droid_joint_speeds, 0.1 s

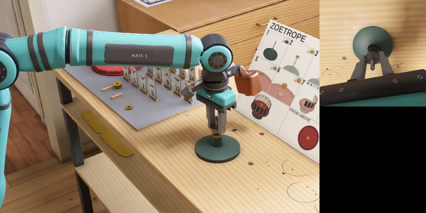R joints 17 12 87 0 80 -33, 749 -216 80, 0 0 -100, -26 97 0, 31. Camera 178 -1332 888, 30 81 -51, 92 -39 -8

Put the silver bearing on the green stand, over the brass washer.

[0.00, 0.00, 0.02, 0.00, -0.02, 0.00, 0.99]
